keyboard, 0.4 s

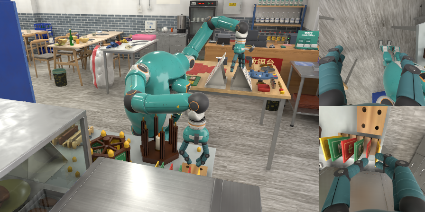R 129 552 777, 0 100 2, 100 0 -9, 15, tips 0 -17 145, 12 15 147, -12 15 147. L 481 386 1522, 0 100 0, -63 0 -78, 126, tips 0 75 145, 12 -74 147, -12 -74 147. Base. Camera 756, 0 39 92, 100 0 0

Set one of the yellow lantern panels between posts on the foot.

R> d21 f16 s14 e10
